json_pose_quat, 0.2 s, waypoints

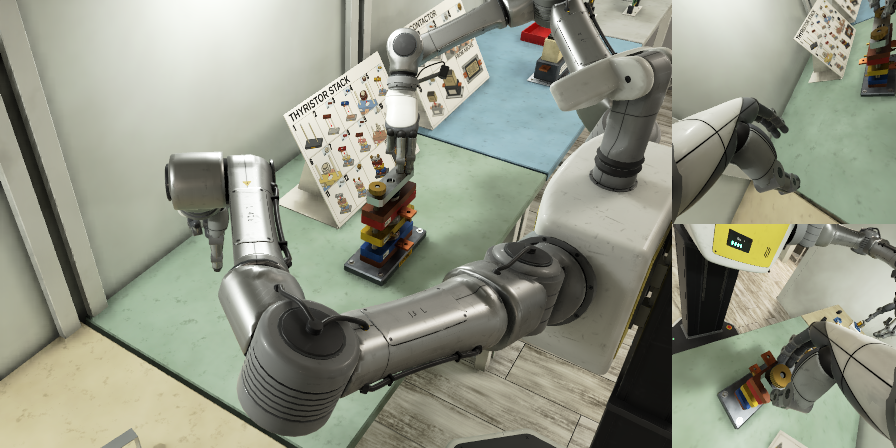R 493 -155 223, 0 0 -100, -48 88 0, 43, tips 14 20 133, 26 79 135, 7 80 135, -11 45 65. L 566 339 285, 0 0 -100, -76 65 0, 69, tips 12 -8 134, 26 -93 136, 7 -93 135, -11 -44 71. Base. Camera -81 903 987, 46 -64 -62, -81 -58 0
{"right": {"position": [0.493, -0.155, 0.223], "rotation": [0.002, -0.250, 0.968, 0.001], "gripper": 0.043, "thumb": [0.014, 0.020, 0.133], "index": [0.026, 0.079, 0.135], "middle": [0.007, 0.080, 0.135], "ring": [-0.011, 0.045, 0.065]}, "left": {"position": [0.566, 0.339, 0.285], "rotation": [0.001, 0.421, -0.907, -0.001], "gripper": 0.069, "thumb": [0.012, -0.008, 0.134], "index": [0.026, -0.093, 0.136], "middle": [0.007, -0.093, 0.135], "ring": [-0.011, -0.044, 0.071]}, "base": [0.000, 0.000, 0.000]}

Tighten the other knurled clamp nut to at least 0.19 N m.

{"right": {"position": [0.493, -0.153, 0.222], "rotation": [-0.002, -0.469, 0.883, -0.002], "gripper": 0.044, "thumb": [0.014, 0.020, 0.134], "index": [0.026, 0.080, 0.135], "middle": [0.007, 0.081, 0.135], "ring": [-0.011, 0.044, 0.070]}, "left": {"position": [0.565, 0.339, 0.285], "rotation": [0.002, 0.421, -0.907, 0.000], "middle": [0.007, -0.094, 0.135]}}
